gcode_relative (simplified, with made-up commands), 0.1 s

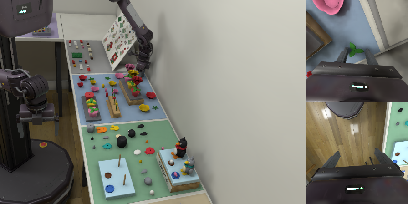R 389 -224 174, 0 0 -100, 71 71 0, 110. L 345 609 12, 0 0 -100, -21 98 0, 53. Base. Camera 1048 -773 975, -32 74 -59, 85 49 16

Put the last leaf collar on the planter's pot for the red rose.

T2 G91 G1 X0.5 Y0.2 Z0.2 A0.0 B0.0 C0.0 S50.1
